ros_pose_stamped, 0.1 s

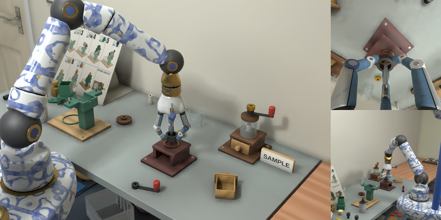R 387 -315 958, 0 0 -100, 15 99 0, 36, tips 0 -26 146, 21 12 146, -24 14 146. Base. Camera -769 -728 1708, 82 31 -47, 35 -94 0
pose: {position: {x: 0.3868, y: -0.3154, z: 0.9580}, orientation: {x: 0.077, y: 0.997, z: -0.001, w: 0.002}}
gripper: {position: 0.0356}
thumb: {thumb_x: 0.0000, thumb_y: -0.0262, thumb_z: 0.1463}
index: {index_x: 0.0209, index_y: 0.0120, index_z: 0.1462}
middle: {middle_x: -0.0235, middle_y: 0.0135, middle_z: 0.1464}
base: {forward: 0.0000, left: 0.0000, turn_left: 0.000}

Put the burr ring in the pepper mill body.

pose: {position: {x: 0.3862, y: -0.3162, z: 0.9477}, orientation: {x: 0.077, y: 0.997, z: -0.003, w: 0.004}}
gripper: {position: 0.0206}
thumb: {thumb_x: 0.0000, thumb_y: -0.0133, thumb_z: 0.1414}
index: {index_x: 0.0054, index_y: 0.0033, index_z: 0.1393}
middle: {middle_x: -0.0074, middle_y: 0.0037, middle_z: 0.1394}
